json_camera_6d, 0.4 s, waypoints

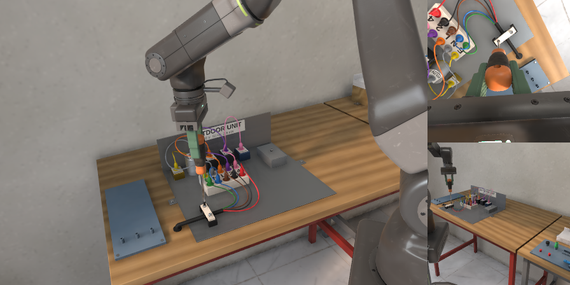R -38 15 762, 10 89 45, -18 46 -87, 31. Base. Camera 1333, -10 -88 -46
{"arm": {"position": [-0.038, 0.015, 0.762], "rotation": [0.978, -0.005, -0.207, -0.181, 0.463, -0.868], "gripper": 0.031}, "base": [0.000, 0.000, 0.000]}

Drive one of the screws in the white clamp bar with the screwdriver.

{"arm": {"position": [-0.039, 0.009, 0.760], "rotation": [0.906, -0.279, 0.320, 0.410, 0.381, -0.829], "gripper": 0.022}, "base": [0.000, 0.000, 0.000]}
